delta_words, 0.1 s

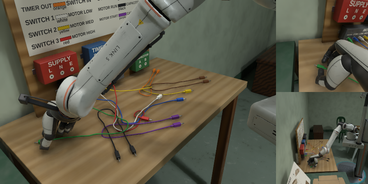R -324 489 587, -46 88 -11, -23 0 97, 10, tips 24 44 154, 25 90 157, 9 61 105, -14 57 94, -31 55 84. Base. Camera 497, -2 48 88, 100 4 0

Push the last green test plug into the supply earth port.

R left 1 down 8 tipaway 0 close 1t500500500i500500500m500500500r500500500l501500500 B500500500
